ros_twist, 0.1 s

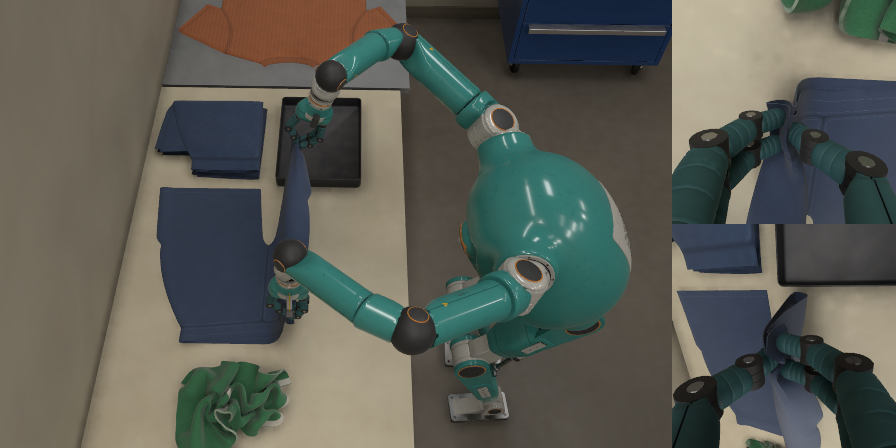R 585 -196 241, 33 -1 -94, -94 0 -33, 0, tips 0 -12 144, 12 2 146, -12 4 144. L 606 229 120, 7 0 -100, 100 -1 7, 0, tips 0 10 145, 12 -6 147, -12 -7 146. Base. Camera 491 1074 1651, 0 -58 -81, -100 0 0

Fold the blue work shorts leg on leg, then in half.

right_twist: {linear: {x: 0.052, y: 0.001, z: 0.018}, angular: {x: 0.02, y: -0.09, z: 0.01}}
right_gripper: {position: 0.000}
right_thumb: {thumb_x: 0.000, thumb_y: 0.000, thumb_z: 0.000}
right_index: {index_x: 0.000, index_y: 0.000, index_z: 0.000}
right_middle: {middle_x: 0.000, middle_y: 0.000, middle_z: 0.000}
left_twist: {linear: {x: 0.018, y: 0.001, z: 0.006}, angular: {x: 0.01, y: -0.02, z: 0.00}}
left_gripper: {position: 0.000}
left_thumb: {thumb_x: 0.000, thumb_y: 0.000, thumb_z: 0.000}
left_index: {index_x: 0.000, index_y: 0.000, index_z: 0.000}
left_middle: {middle_x: 0.000, middle_y: 0.000, middle_z: 0.000}
cmd_vel: {linear: {x: 0.000, y: 0.000}, angular: {z: 0.00}}
